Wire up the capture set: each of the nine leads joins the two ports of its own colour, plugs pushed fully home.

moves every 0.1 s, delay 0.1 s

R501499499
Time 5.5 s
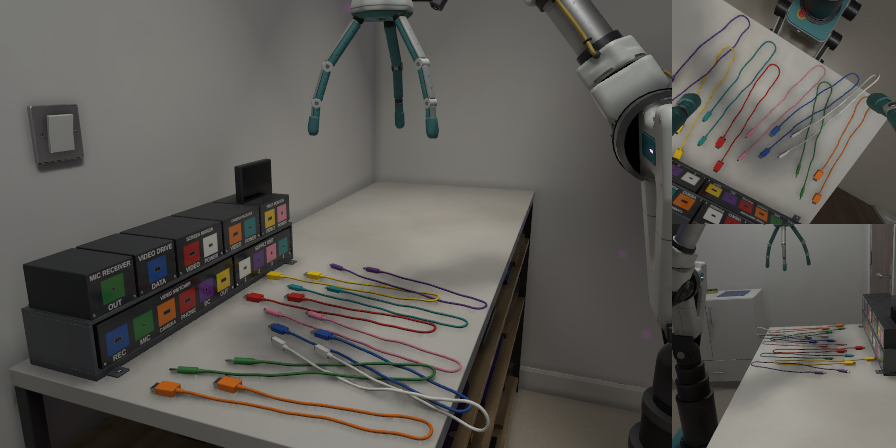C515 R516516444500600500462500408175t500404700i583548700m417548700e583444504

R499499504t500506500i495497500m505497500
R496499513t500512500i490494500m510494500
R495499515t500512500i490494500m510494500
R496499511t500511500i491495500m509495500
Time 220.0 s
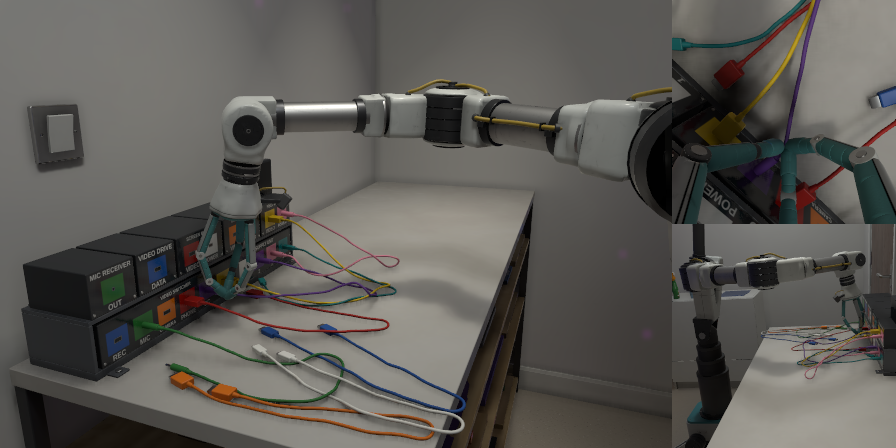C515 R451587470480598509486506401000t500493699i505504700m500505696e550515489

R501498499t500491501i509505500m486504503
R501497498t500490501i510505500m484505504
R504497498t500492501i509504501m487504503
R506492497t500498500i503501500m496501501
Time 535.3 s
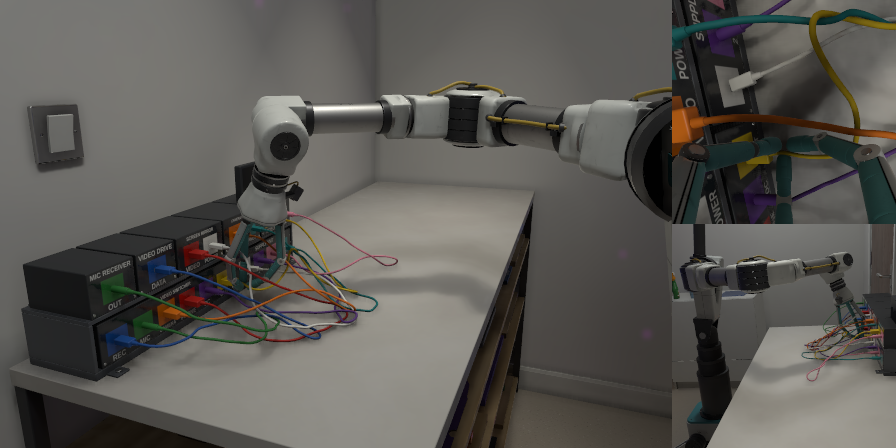C515 R458587481472592526535535413005t500491700i508505700m492505700e561515496

R497499501i495497499m506496499
R496498501i494496499m506496499
R495498501t500499500i493496499m502498499
R494498501t500504499i492496497m507495497
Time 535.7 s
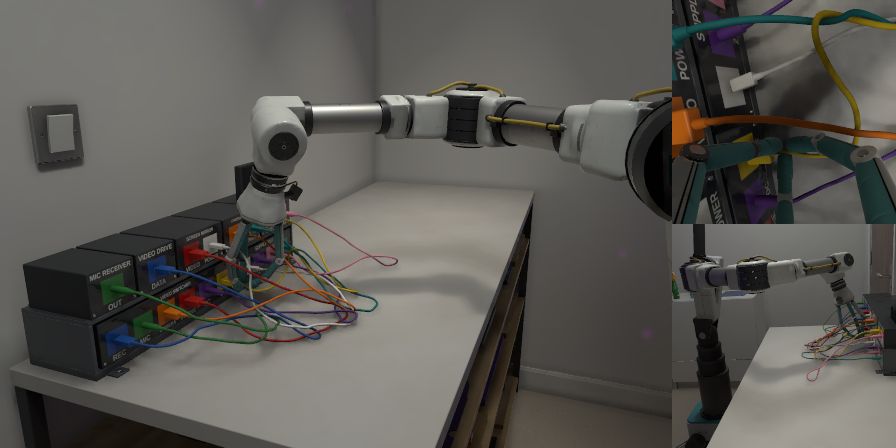C515 R457587482472593526535535413004t500492699i507504701m494505701e560515495

R494498501t500512496i483490492m517488492
R494498501t500518493i474485486m526483487
Rt500519492i472484485m528481485
R495499500m527480485
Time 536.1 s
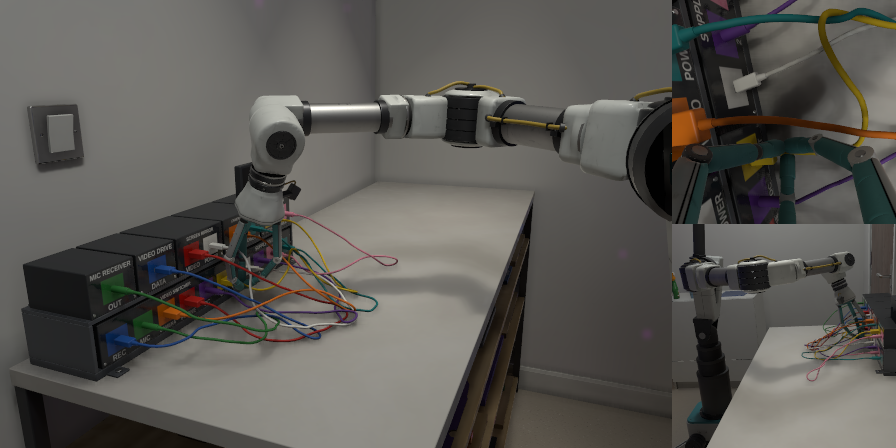C515 R457587482472593526535535413000t500495698i505502700m495507700e560515495

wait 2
R495498500t500521491i469482482m531477482
R495498501t500522490i467482481m532476481
R494498502m533476481
R494498502
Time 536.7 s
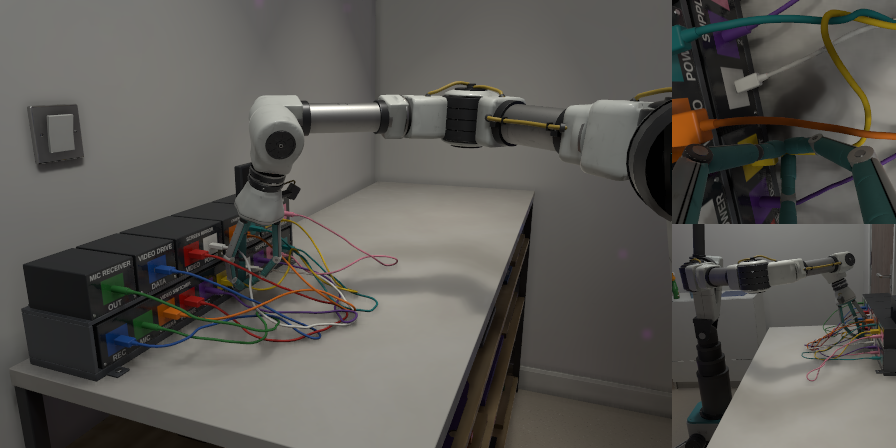C515 R456587483472593526535535413000t500497697i505501700m496508699e560515495

R494498501
hold
Rt500518492
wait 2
R495498500i469481482m527474482
R495498501t500517493i470482482
R494498502m526475483
R494498502t500516493i470482483
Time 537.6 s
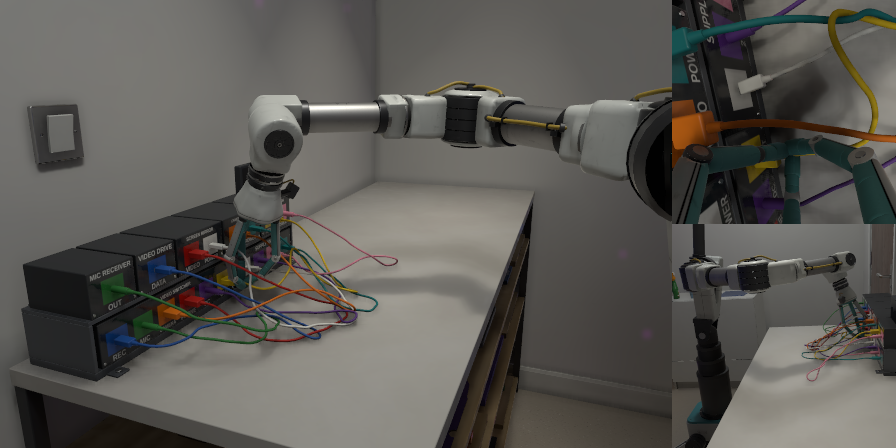C515 R456587483472593526536535413000t500499695i504503700m500510699e559515495

R494498502i471482483
Rt500515494
Rm526475484
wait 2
R496498499t500512495i474484485m524480485
R498499497t500502500i487491493m511487493
R499499496t500491503i502500498m496496498
R500498495t500487504i508503500m491499500e502498501
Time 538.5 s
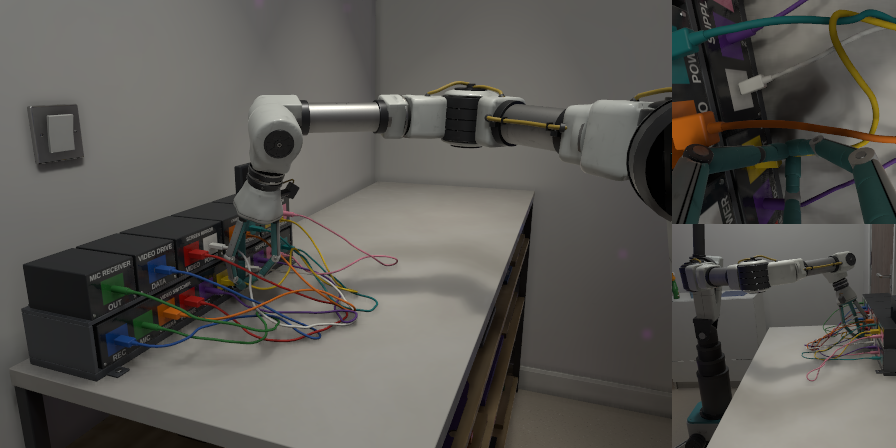C515 R456587483472592526536535413000t500499696i504504700m500511699e560515495

R501498495t500486504i508504500m489499500e502497501
R501498495500500501500t500485505m488498501
R502498496500503504500t500486504i502501500m493497500
R502500497501505507500t500486504i499500500m498498500
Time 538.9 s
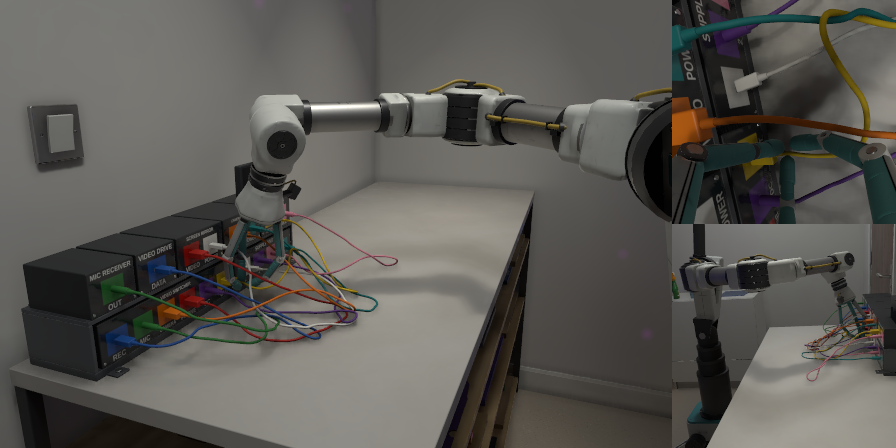C515 R457587482472592526535535413013t500492698i513507699m488508699e561514495

R502500498502507510500i499499500m501499500
R502501499503507511500t500488503m502500500
R502501499503508511500t500489503
R502501499502508511500
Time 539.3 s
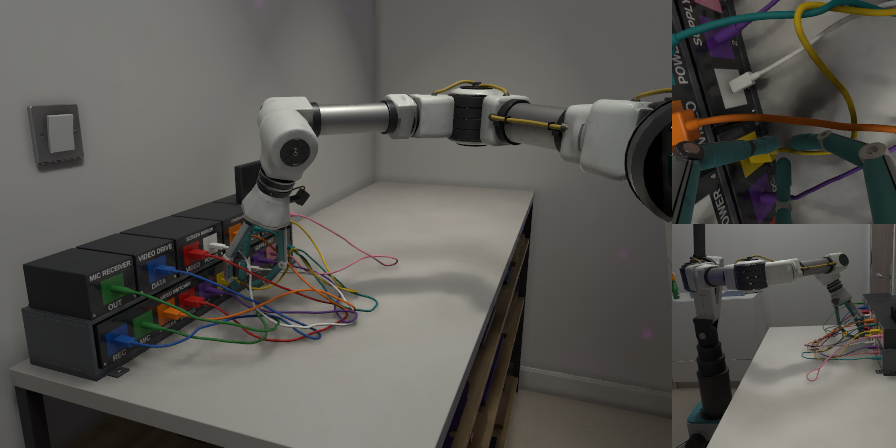C515 R457587481465589529526539412015t500487699i512506699m487507699e563515497

R502501498502508511500
R503501496502507510500t500504499i498499500m502499500
R502500497502505507500t500511498i496498500m504498500
R500499499501503504500t500511498i496498500m504498500
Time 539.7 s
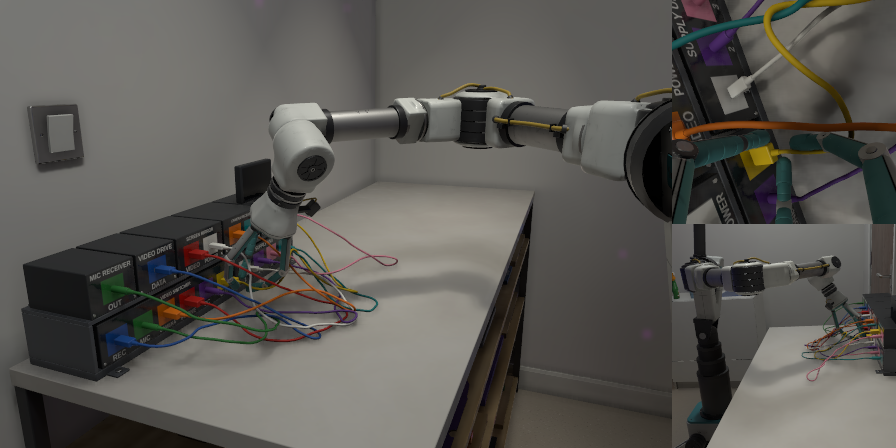C515 R457587481456582536511544411018t500480701i511506699m489506699e567516498

R498499500t500508499i496498500m504498500
R497499500t500506499i495498500m504498500
R496499500t500506500i495498500m500499500
R495499500t500506500i495497500m499499500
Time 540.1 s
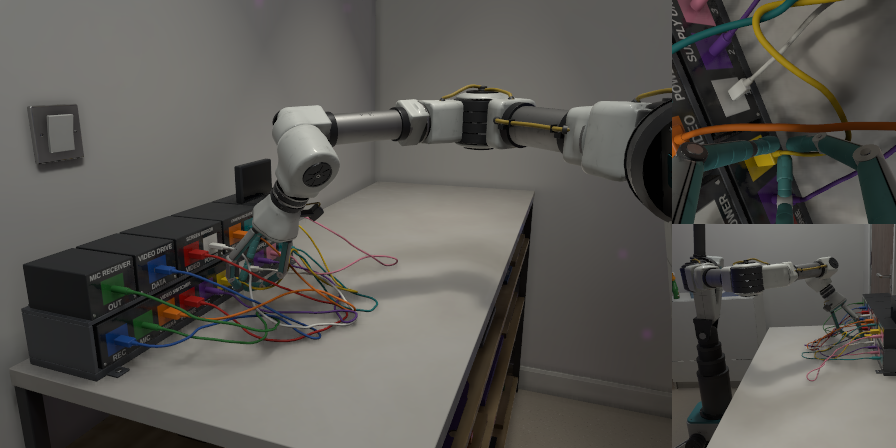C515 R457587482455581537508545411007t500489700i507504700m492506700e566516498

R494499500t500506499i494497499
R493500500t500507499i494496499
Rt500507499i494496499
Ri494496499
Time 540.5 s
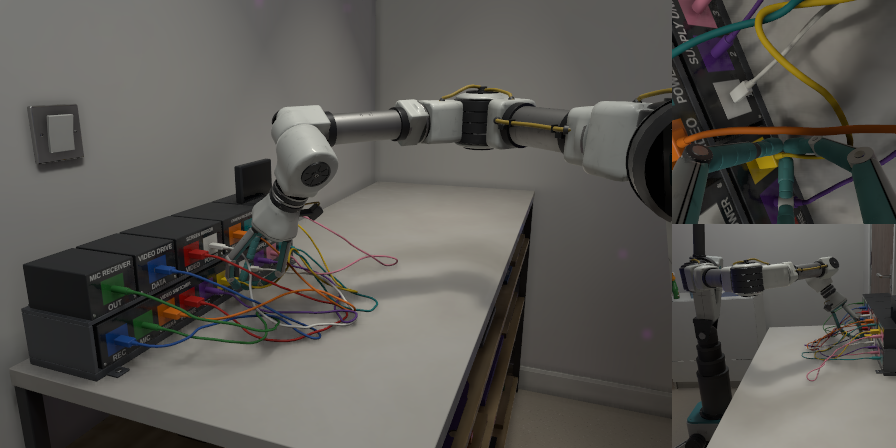C515 R457587483456581537508545411004t500493700i505503701m491508700e566517498

Rt500507499
Rt500507499
Rt500504498i494496497m501495499
Rt500510496i487492494m509491496
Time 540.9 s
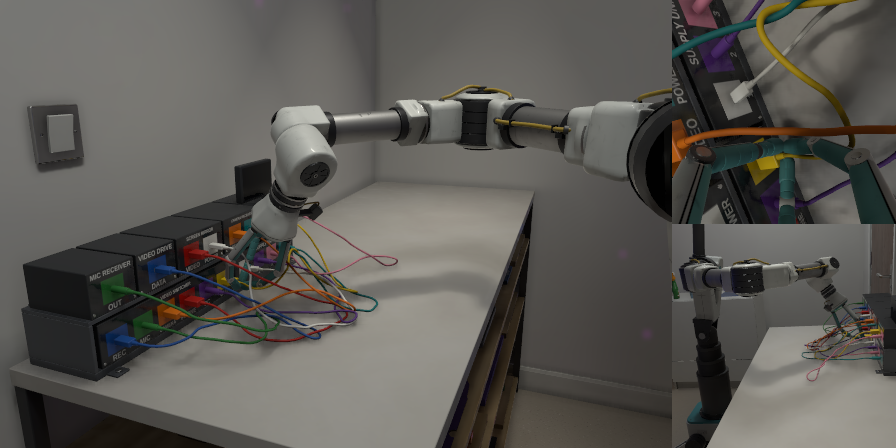C515 R457588483456581538508545411003t500494701i504503702m491509700e565517498

R494499498t500517493i479487489m517486492
R494498500t500523490i472483485m524482488
R493497501t500523490
R493497502
R493497501
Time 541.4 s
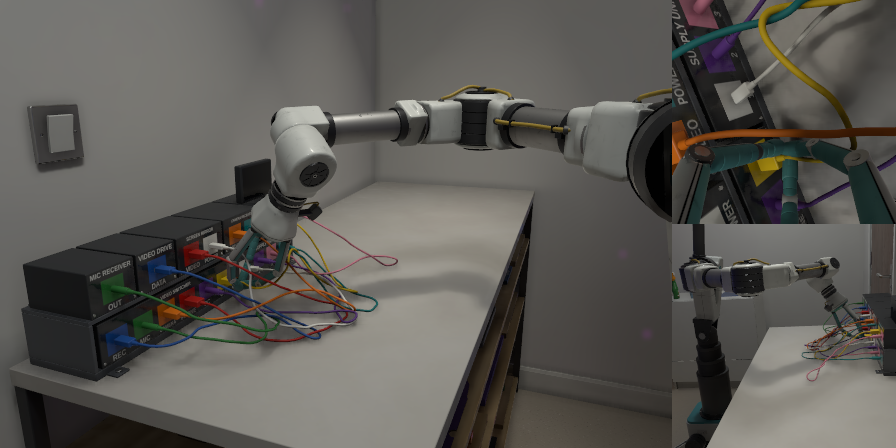C515 R456588483456582538508545411000t500495699i501503700m499509698e565517498

hold
hold
R496497497m517484490
R497498495t500512495i484487490m511488493
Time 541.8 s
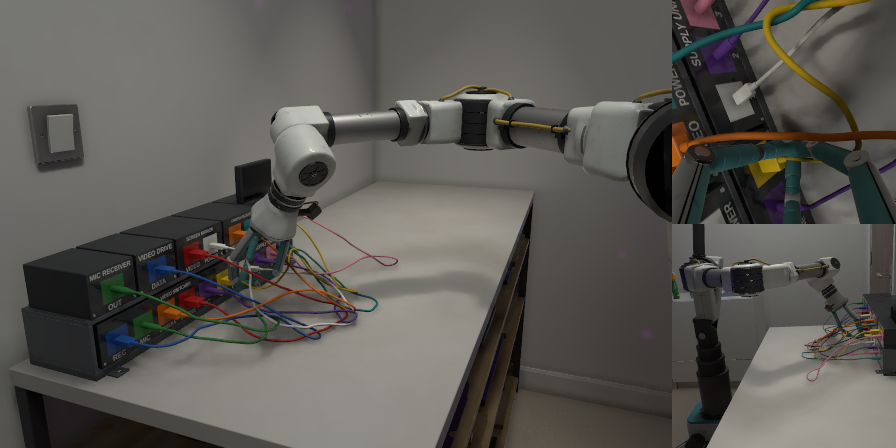C515 R456588484456582538508545411000t500497698i501503700m500511698e566517498

R498498494t500499499i500497496m499495498
R499498494t500490501i511504499m490500501
R500497494t500489501i513506500m488501502
R500496495t500489501i512507501m489500502
